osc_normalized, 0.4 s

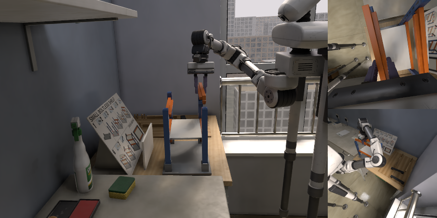R 579 45 315, 1 20 -98, 100 5 2, 24. Base. Camera 596 1189 579, 12 -95 -28, -99 -11 -5

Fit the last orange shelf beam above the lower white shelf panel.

[0.004, 0.001, -0.031, -0.002, -0.021, 0.000, 0.74, 0.000, 0.000, 0.000]
